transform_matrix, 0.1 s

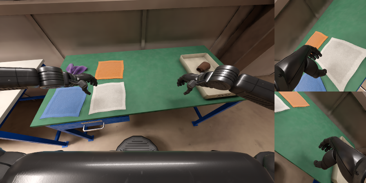R 399 -272 972, 0 0 -100, 97 26 -1, 50, tips 15 15 124, 21 79 125, 4 80 125, -13 80 122, -28 82 109. L 399 270 973, 0 0 -100, -97 26 0, 50, tips 15 -14 124, 21 -79 125, 4 -79 125, -13 -80 122, -28 -82 109. Base. Head 0 54. Camera 71 -1 1414, 57 0 -82, 0 -100 0
right matrix: -0.258 0.966 -0.004 0.399 0.966 0.258 -0.003 -0.272 -0.002 -0.005 -1.000 0.972; gripper: 0.050; thumb: 0.015 0.015 0.124; index: 0.021 0.079 0.125; middle: 0.004 0.080 0.125; ring: -0.013 0.080 0.122; little: -0.028 0.082 0.109
left matrix: -0.256 -0.967 0.000 0.399 -0.967 0.256 0.003 0.270 -0.003 0.001 -1.000 0.973; gripper: 0.050; thumb: 0.015 -0.014 0.124; index: 0.021 -0.079 0.125; middle: 0.004 -0.079 0.125; ring: -0.013 -0.080 0.122; little: -0.028 -0.082 0.109
base: 0.000 0.000 0.000
head: 0.000 0.948

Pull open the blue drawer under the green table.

right matrix: -0.258 0.966 -0.004 0.399 0.966 0.258 -0.004 -0.271 -0.003 -0.005 -1.000 0.972; thumb: 0.015 0.014 0.124; index: 0.021 0.080 0.125; middle: 0.003 0.079 0.125
left matrix: -0.257 -0.967 -0.001 0.399 -0.967 0.257 0.003 0.271 -0.003 0.001 -1.000 0.973; index: 0.021 -0.080 0.125; little: -0.027 -0.082 0.109
base: -0.034 0.052 0.024
